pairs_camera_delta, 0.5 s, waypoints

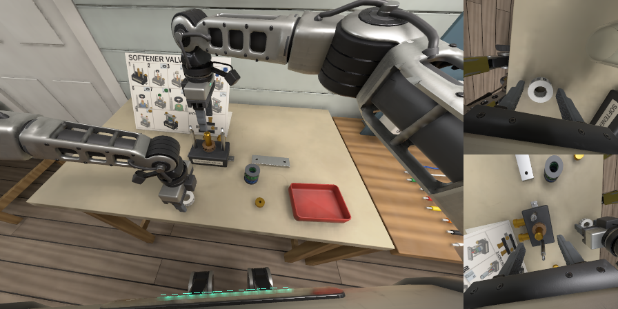R -76 -105 461, 1 65 76, -11 76 -64, 64. L -142 133 483, 0 64 76, 12 -76 64, 64. Base. Head -3 50. Camera 474, 0 -64 -77

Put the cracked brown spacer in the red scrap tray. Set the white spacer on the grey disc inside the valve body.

R: position x=-7 y=+50 z=+70 rotation rx=+0.6 ry=-0.1 rz=+0.1 | L: position x=+0 y=+0 z=+0 rotation rx=+0.1 ry=+0.0 rz=+0.0 | base forward=+0 left=+0 turn_left=+0.0
